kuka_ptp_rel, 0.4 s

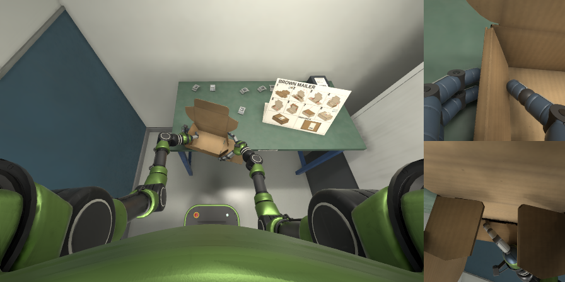R joints 1 -8 77 101 -24 130, 528 -77 35, 38 76 -52, -92 31 -23, 126, tips 0 -90 136, 12 90 136, -12 89 136. L joints 6 9 65 67 -69 20, 630 128 33, 73 -30 -62, -36 -93 3, 27, tips 0 23 145, 12 -22 147, -12 -21 146. Torso joints 746. Base. Head 0 62. Camera 98 0 912, 47 0 -88, 0 -100 0

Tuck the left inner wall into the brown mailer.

R: GRIP(125.9)
L: GRIP(26.8)
L: SET_thumb({thumb_x 0.0, thumb_y 1.0, thumb_z -0.7})
L: SET_middle({middle_x 0.0, middle_y -1.6, middle_z 0.6})
